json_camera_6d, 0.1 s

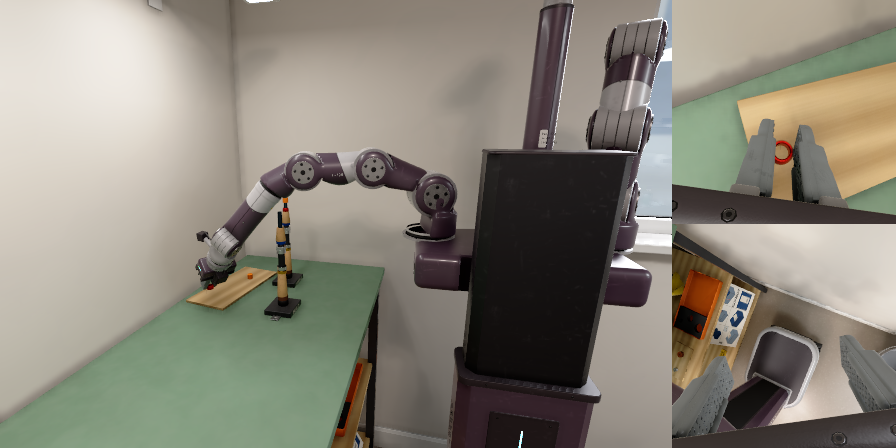R 657 -40 1020, -30 79 53, 93 11 35, 94. L -380 175 1060, -45 58 68, 75 -17 64, 19. Base. Camera 504, 0 -97 -25
{"right": {"position": [0.657, -0.040, 1.020], "rotation": [-0.221, -0.601, 0.768, 0.928, 0.112, 0.355], "gripper": 0.094}, "left": {"position": [-0.380, 0.175, 1.060], "rotation": [-0.482, -0.799, 0.359, 0.750, -0.165, 0.640], "gripper": 0.019}, "base": [0.000, 0.000, 0.000]}

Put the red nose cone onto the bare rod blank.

{"right": {"position": [0.658, -0.040, 1.019], "rotation": [-0.221, -0.601, 0.768, 0.928, 0.113, 0.355], "gripper": 0.094}, "left": {"position": [-0.348, 0.137, 1.036], "rotation": [-0.492, -0.792, 0.362, 0.746, -0.169, 0.645], "gripper": 0.010}, "base": [0.000, 0.000, 0.000]}
